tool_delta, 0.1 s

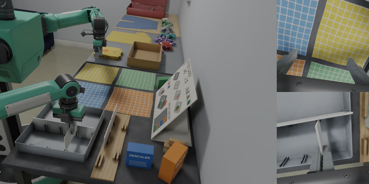R -207 622 648, 0 100 0, 99 0 -12, 3. L -187 558 1241, 0 100 0, 4 0 100, 110. Base. Camera 1523, 6 53 84, 99 -11 0

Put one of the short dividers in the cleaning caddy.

R500500505500500500497 L500500500500500500500 B500500500
